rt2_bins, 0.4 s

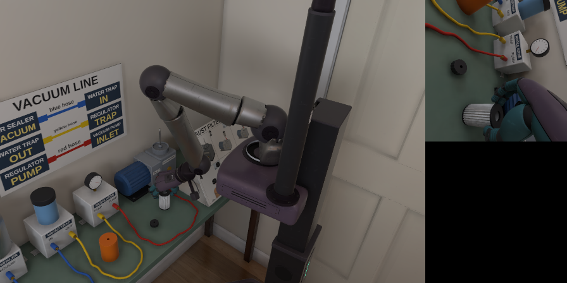R 414 53 72, 31 -33 -89, 72 69 0, 44, tips 15 19 124, 23 78 125, 7 79 125, -10 40 65, -21 40 59. Base. Camera -244 902 1015, 40 -74 -54, -86 -51 6

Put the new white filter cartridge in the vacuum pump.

0 129 127 125 128 128 128 160 128 125 128 128 123 128 127 128 128 128 128 129 128 128 129 128 128 128
